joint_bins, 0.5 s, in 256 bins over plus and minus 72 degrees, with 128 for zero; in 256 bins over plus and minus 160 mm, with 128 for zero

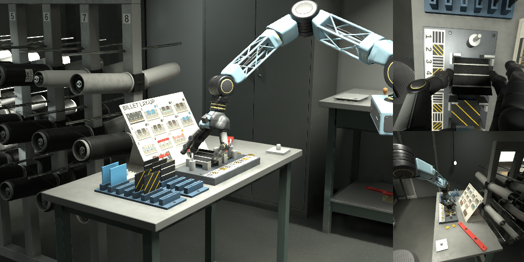R joints 41 67 56 99 -61 41 61, 774 22 923, 11 23 -97, 92 -38 2, 79, tips 0 -22 175, 30 107 170, 0 80 180, -30 107 170. Torso joints 629. Base. Camera 391 2116 1509, 20 -95 -22, -98 -20 0

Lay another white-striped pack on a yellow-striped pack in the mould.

127 130 126 127 127 126 128 107 128 128 128 128 128 128 128 128 128 128 128 128 128 128 128 128
